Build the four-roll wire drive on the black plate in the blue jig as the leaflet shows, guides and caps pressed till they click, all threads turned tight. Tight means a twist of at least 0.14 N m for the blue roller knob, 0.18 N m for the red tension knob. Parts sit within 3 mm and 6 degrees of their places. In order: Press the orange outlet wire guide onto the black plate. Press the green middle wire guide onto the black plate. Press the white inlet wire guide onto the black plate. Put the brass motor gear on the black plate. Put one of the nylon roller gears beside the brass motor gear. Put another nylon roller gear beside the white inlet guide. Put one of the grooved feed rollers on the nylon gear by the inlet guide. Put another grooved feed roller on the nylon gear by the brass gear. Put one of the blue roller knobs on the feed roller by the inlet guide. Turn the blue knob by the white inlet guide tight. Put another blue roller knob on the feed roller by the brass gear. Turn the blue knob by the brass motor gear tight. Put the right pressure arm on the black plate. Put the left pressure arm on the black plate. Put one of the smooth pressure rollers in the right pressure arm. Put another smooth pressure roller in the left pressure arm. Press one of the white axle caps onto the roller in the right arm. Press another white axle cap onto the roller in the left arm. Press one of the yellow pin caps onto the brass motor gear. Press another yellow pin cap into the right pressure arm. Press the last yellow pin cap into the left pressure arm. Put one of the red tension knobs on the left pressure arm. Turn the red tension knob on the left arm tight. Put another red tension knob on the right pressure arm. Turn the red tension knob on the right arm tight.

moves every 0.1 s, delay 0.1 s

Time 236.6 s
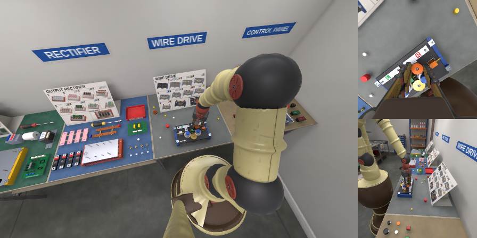C559 R536696352500600500592500462035e541540292

R502499499
hold
hold
R501499498
hold
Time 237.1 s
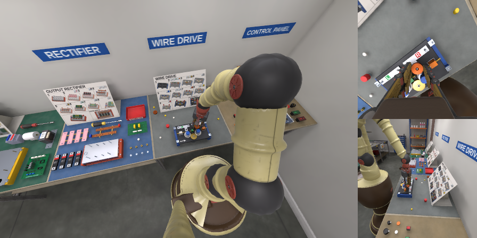C559 R536696352500600500592500462035e542540292

R501500499
R501500500
R501501500
hold
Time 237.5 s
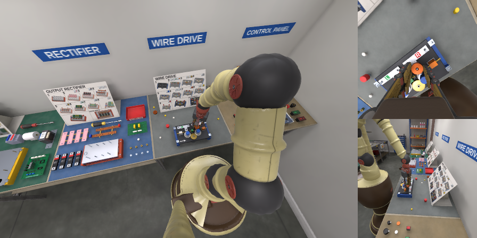C559 R536697352500600500592500462035e541540293

R501501499
R501501499
R501502499
hold
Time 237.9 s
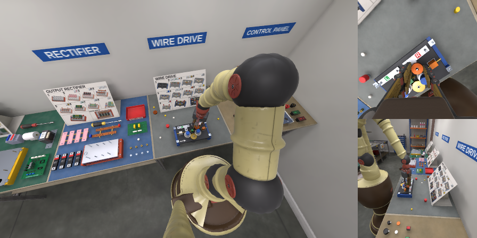C559 R536698352500600500592500462035e541541294

R501501500500500500500
hold
hold
R501499500500500500500
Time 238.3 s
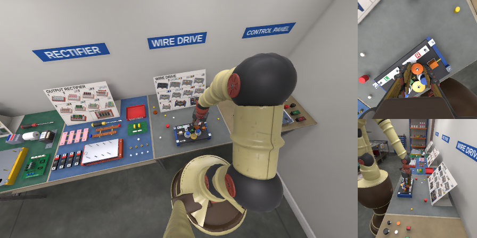C559 R536698352500600499592499461035e541541295

hold
hold
hold
R501498499500500500500
hold
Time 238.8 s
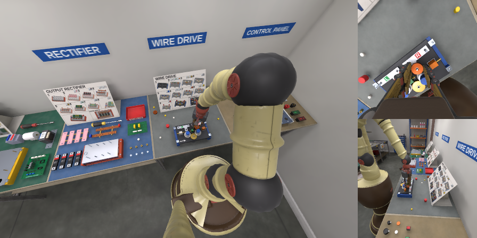C559 R536698352501600499592499461035e541541295

hold
hold
R501498499500500500510
R501499499500500500507
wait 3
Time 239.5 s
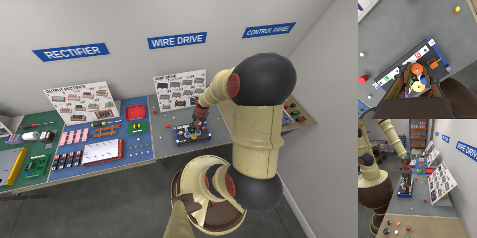C559 R536698352501600499592499461035e541541294

hold
hold
R499494500501500501500
R496487501
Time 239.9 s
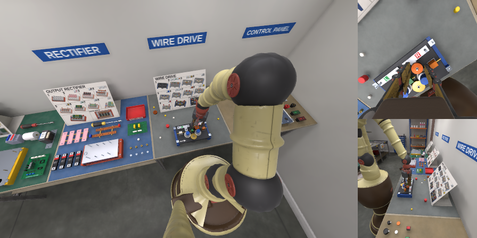C559 R536698352501600499592499461042e541541294

R486484507
R472487514501501500500
R459493520
R453498524500501500500
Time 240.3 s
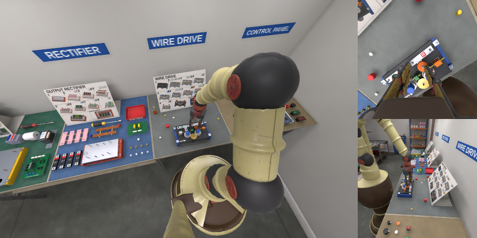C559 R529693355500600500592500461042e539540293

R451502525
R451504524500502501500
R452505523
R452505524501502501500
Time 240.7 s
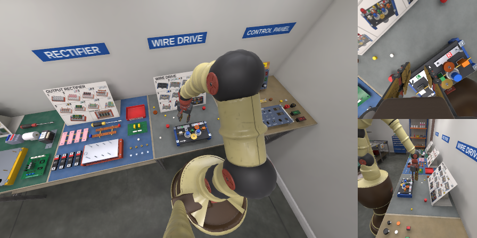C559 R510694365501600499591499459042e530544301

R452507525501502501500
R451508525500502502500
R452509524500502502500
R453509524
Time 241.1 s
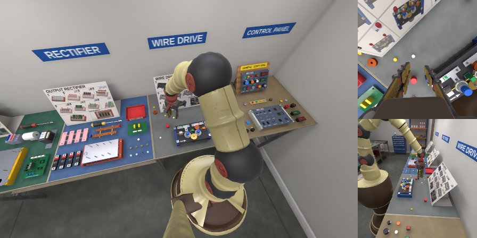C559 R489697376501600499590499457042e519551311

R453510524501501501500
R453511524501502501500
R455511523
R460512520
